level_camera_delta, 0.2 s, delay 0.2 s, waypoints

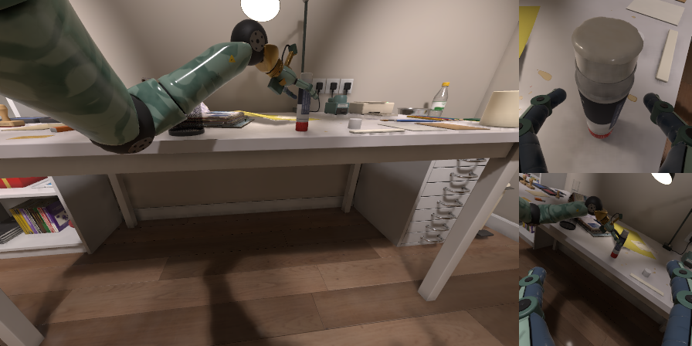R 265 -135 55, -58 7 81, 72 -43 55, 83, tips 0 -50 96, 0 49 97. L 108 -6 459, 73 50 47, 54 0 -84, 56, tips 0 33 96, 0 -33 96. Head 39 23. Camera 826, 0 39 92, 100 0 0

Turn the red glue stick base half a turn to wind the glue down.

R500500500500500500500 L500500500500500500473t500488500i500515500
